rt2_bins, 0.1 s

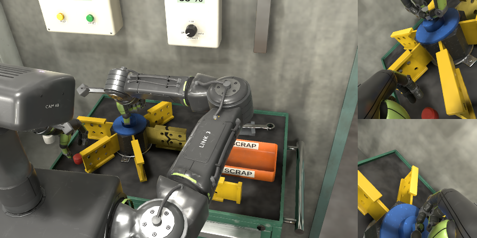R 527 2 1066, 1 0 -100, 99 16 1, 3, tips 18 34 106, 19 60 108, 6 44 67, -9 40 60, -21 40 54. L 434 148 1016, 1 0 -100, -97 24 -1, 42, tips 15 -18 124, 24 -76 125, 6 -75 125, -10 -40 66, -22 -39 59. Base. Camera -324 -349 1762, 77 18 -62, 18 -98 -6

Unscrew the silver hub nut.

0 128 128 128 128 128 162 255 128 127 128 128 129 129 128 128 127 128 128 127 128 128 127 128 128 128 128 128 128 143 128 128 128 128 128 128 128 128 128 128 128 128 128 128 128 128 128 128
